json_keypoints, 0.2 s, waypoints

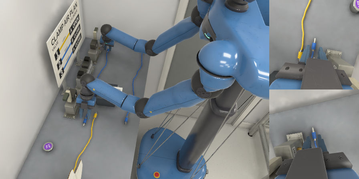R 597 -459 42, 4 -35 -94, -100 -1 -4, 25. L 584 130 42, 3 34 -94, 100 2 4, 30. Base. Camera 295 773 1109, 4 -64 -77, -98 -16 8
{"right": {"points": [591.4, -417.8, 154.0, 619.5, -459.1, 42.5, 574.1, -459.8, 40.6]}, "left": {"points": [580.4, 88.6, 154.8, 609.3, 130.6, 43.3, 558.9, 129.4, 41.1]}, "base": [0.0, 0.0, 0.000]}

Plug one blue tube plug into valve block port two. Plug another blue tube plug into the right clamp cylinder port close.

{"right": {"points": [594.8, -422.1, 128.9, 620.1, -463.4, 16.8, 574.7, -464.4, 16.1]}, "left": {"points": [584.8, 95.0, 129.7, 609.8, 136.4, 17.0, 559.4, 135.2, 16.7]}, "base": [-0.2, -0.1, 0.000]}
